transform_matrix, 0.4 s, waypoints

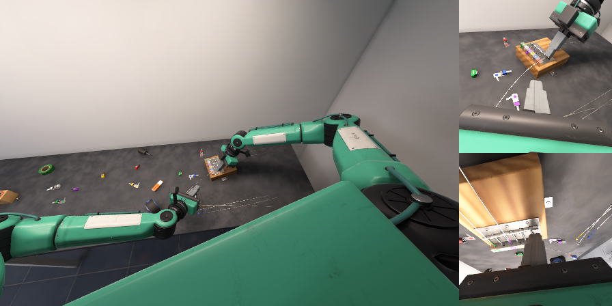R 551 -143 70, 0 54 -84, -100 1 0, 0. L 460 -7 114, 65 -60 -47, -68 -73 0, 0. Base. Head -22 51. Camera 126 -29 753, 57 -23 -78, -38 -93 0
right matrix: -0.012 -1.000 0.002 0.551 -0.845 0.011 0.535 -0.143 -0.535 0.005 -0.845 0.070; gripper: 0.000
left matrix: 0.344 -0.681 0.646 0.460 -0.319 -0.732 -0.602 -0.007 0.883 0.001 -0.469 0.114; gripper: 0.000
base: 0.000 0.000 0.000
head: -0.386 0.898

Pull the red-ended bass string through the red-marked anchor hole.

right matrix: -0.010 -1.000 0.004 0.546 -0.772 0.011 0.636 -0.301 -0.636 0.004 -0.772 0.058
left matrix: 0.344 -0.682 0.646 0.460 -0.319 -0.732 -0.602 -0.007 0.883 0.001 -0.469 0.114
